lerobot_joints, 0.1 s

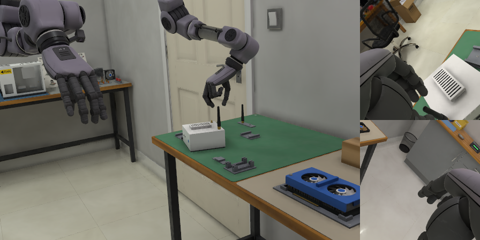R joints -14 8 119 5 -68 4, 400 -300 303, 0 0 -100, 100 0 0, 96, tips 15 -12 123, 26 105 124, 5 106 125, -16 106 122, -40 102 103. L joints -17 22 99 50 -103 -126, 193 335 167, 0 1 -100, 65 76 1, 27, tips 15 -26 124, 22 -68 125, 5 -68 125, -11 -40 65, -27 -38 59. Torso joints 764. Base. Camera 1097 -656 475, -72 64 -26, 68 73 -7
{"right_j1.pos": -14.1, "right_j2.pos": 7.8, "right_j3.pos": 119.0, "right_j4.pos": 5.4, "right_j5.pos": -67.7, "right_j6.pos": 4.1, "right_grip.pos": 100, "right_thumb_x.pos": 15.0, "right_thumb_y.pos": -12.1, "right_thumb_z.pos": 123.1, "right_index_x.pos": 25.9, "right_index_y.pos": 105.4, "right_index_z.pos": 124.4, "right_middle_x.pos": 5.0, "right_middle_y.pos": 106.3, "right_middle_z.pos": 125.3, "right_ring_x.pos": -16.1, "right_ring_y.pos": 106.2, "right_ring_z.pos": 121.7, "right_little_x.pos": -39.7, "right_little_y.pos": 102.0, "right_little_z.pos": 103.2, "left_j1.pos": -17.5, "left_j2.pos": 22.3, "left_j3.pos": 98.7, "left_j4.pos": 50.3, "left_j5.pos": -103.1, "left_j6.pos": -126.2, "left_grip.pos": 28, "left_thumb_x.pos": 15.4, "left_thumb_y.pos": -25.9, "left_thumb_z.pos": 124.1, "left_index_x.pos": 22.3, "left_index_y.pos": -67.8, "left_index_z.pos": 125.3, "left_middle_x.pos": 5.0, "left_middle_y.pos": -68.0, "left_middle_z.pos": 125.0, "left_ring_x.pos": -11.3, "left_ring_y.pos": -40.2, "left_ring_z.pos": 65.4, "left_little_x.pos": -27.1, "left_little_y.pos": -37.7, "left_little_z.pos": 58.7, "t1.pos": 764.1, "forward.pos": 0.0, "left.pos": 0.0, "turn_left.pos": 0.0}

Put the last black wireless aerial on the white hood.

{"right_j1.pos": -14.1, "right_j2.pos": 7.8, "right_j3.pos": 119.0, "right_j4.pos": 5.3, "right_j5.pos": -67.7, "right_j6.pos": 4.0, "right_grip.pos": 100, "right_thumb_x.pos": 15.0, "right_thumb_y.pos": -12.0, "right_thumb_z.pos": 123.1, "right_index_x.pos": 25.9, "right_index_y.pos": 105.4, "right_index_z.pos": 124.4, "right_middle_x.pos": 5.0, "right_middle_y.pos": 106.3, "right_middle_z.pos": 125.3, "right_ring_x.pos": -16.1, "right_ring_y.pos": 106.2, "right_ring_z.pos": 121.8, "right_little_x.pos": -39.7, "right_little_y.pos": 102.0, "right_little_z.pos": 103.2, "left_j1.pos": -18.4, "left_j2.pos": 23.8, "left_j3.pos": 101.5, "left_j4.pos": 52.5, "left_j5.pos": -104.0, "left_j6.pos": -124.1, "left_grip.pos": 28, "left_thumb_x.pos": 15.6, "left_thumb_y.pos": -25.8, "left_thumb_z.pos": 124.1, "left_index_x.pos": 22.5, "left_index_y.pos": -67.9, "left_index_z.pos": 125.3, "left_middle_x.pos": 5.0, "left_middle_y.pos": -67.9, "left_middle_z.pos": 125.0, "left_ring_x.pos": -11.5, "left_ring_y.pos": -40.2, "left_ring_z.pos": 65.7, "left_little_x.pos": -27.1, "left_little_y.pos": -37.7, "left_little_z.pos": 59.3, "t1.pos": 764.0, "forward.pos": 0.0, "left.pos": 0.0, "turn_left.pos": 0.0}
